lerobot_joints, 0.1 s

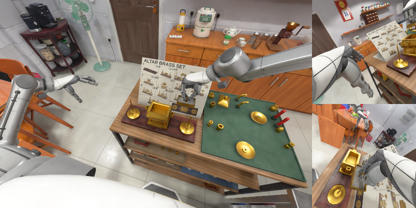R joints 108 46 -126 103 -15 18 115, 547 2 223, -9 2 -100, 19 98 0, 1, tips 17 40 134, 26 58 135, 6 56 134, -11 47 60. L joints -13 48 34 114 92 -69 -20, 467 524 177, 25 -38 -89, -88 30 -37, 104, tips 9 10 133, 25 -112 135, 6 -113 135, -11 -113 131. Torso joints 803. Base. Camera 128 25 656, 60 19 -78, 30 -95 0
{"right_j1.pos": 107.8, "right_j2.pos": 46.5, "right_j3.pos": -125.6, "right_j4.pos": 103.3, "right_j5.pos": -15.2, "right_j6.pos": 18.4, "right_j7.pos": 114.7, "right_grip.pos": 1, "right_thumb_x.pos": 16.8, "right_thumb_y.pos": 39.7, "right_thumb_z.pos": 133.9, "right_index_x.pos": 25.8, "right_index_y.pos": 58.0, "right_index_z.pos": 135.4, "right_middle_x.pos": 6.4, "right_middle_y.pos": 55.9, "right_middle_z.pos": 134.4, "right_ring_x.pos": -10.7, "right_ring_y.pos": 46.9, "right_ring_z.pos": 60.2, "left_j1.pos": -13.3, "left_j2.pos": 47.7, "left_j3.pos": 34.3, "left_j4.pos": 114.3, "left_j5.pos": 92.4, "left_j6.pos": -68.9, "left_j7.pos": -20.4, "left_grip.pos": 100, "left_thumb_x.pos": 8.8, "left_thumb_y.pos": 10.0, "left_thumb_z.pos": 133.1, "left_index_x.pos": 24.9, "left_index_y.pos": -112.4, "left_index_z.pos": 134.9, "left_middle_x.pos": 6.5, "left_middle_y.pos": -112.6, "left_middle_z.pos": 135.3, "left_ring_x.pos": -11.3, "left_ring_y.pos": -113.2, "left_ring_z.pos": 131.3, "t1.pos": 803.0, "forward.pos": 0.0, "left.pos": 0.0, "turn_left.pos": 0.0}

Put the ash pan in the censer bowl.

{"right_j1.pos": 109.5, "right_j2.pos": 40.4, "right_j3.pos": -124.9, "right_j4.pos": 103.6, "right_j5.pos": -12.9, "right_j6.pos": 14.7, "right_j7.pos": 118.4, "right_grip.pos": 0, "right_thumb_x.pos": 14.3, "right_thumb_y.pos": 51.7, "right_thumb_z.pos": 129.9, "right_index_x.pos": 23.6, "right_index_y.pos": 50.6, "right_index_z.pos": 132.4, "right_middle_x.pos": 6.2, "right_middle_y.pos": 51.5, "right_middle_z.pos": 131.9, "right_ring_x.pos": -10.7, "right_ring_y.pos": 46.3, "right_ring_z.pos": 60.3, "left_j1.pos": -13.3, "left_j2.pos": 47.7, "left_j3.pos": 34.4, "left_j4.pos": 114.3, "left_j5.pos": 92.4, "left_j6.pos": -68.9, "left_j7.pos": -20.4, "left_grip.pos": 100, "left_thumb_x.pos": 8.8, "left_thumb_y.pos": 10.0, "left_thumb_z.pos": 133.1, "left_index_x.pos": 24.9, "left_index_y.pos": -112.4, "left_index_z.pos": 134.9, "left_middle_x.pos": 6.5, "left_middle_y.pos": -112.6, "left_middle_z.pos": 135.3, "left_ring_x.pos": -11.3, "left_ring_y.pos": -113.2, "left_ring_z.pos": 131.3, "t1.pos": 803.0, "forward.pos": 0.0, "left.pos": 0.0, "turn_left.pos": 0.0}
